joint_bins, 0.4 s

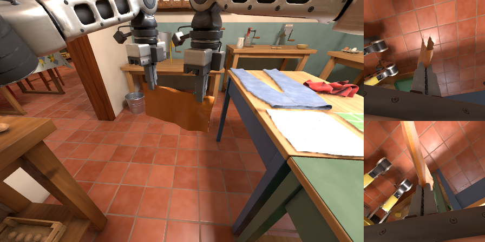R joints 122 11 -104 72 122 -94 -5, 470 -29 953, -1 0 -100, 89 -46 -1, 2. L joints 113 16 -96 54 108 -103 -78, 547 122 953, 0 0 -100, 89 -46 0, 2. Torso joints 224. Base. Head 3 36. Camera 128 5 1114, 81 4 -58, 5 -100 0

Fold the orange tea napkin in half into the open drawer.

129 128 128 129 128 128 129 4 128 128 128 129 128 128 129 0 128 105 128 128 128 128
